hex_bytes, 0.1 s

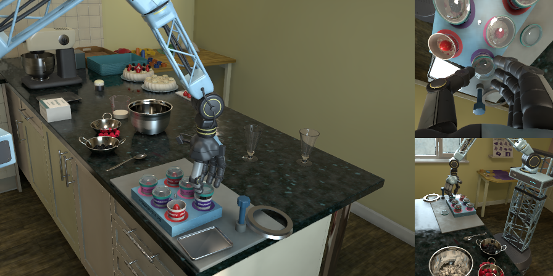R 25 649 1099, 2 100 3, 47 -3 88, 41, tips 0 -31 175, 30 28 177, 0 33 178, -30 28 177. Camera 782, 2 41 91, 100 -5 0

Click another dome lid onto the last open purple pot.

7FB7F7824800800800D3A800800800800800800800800800800800800
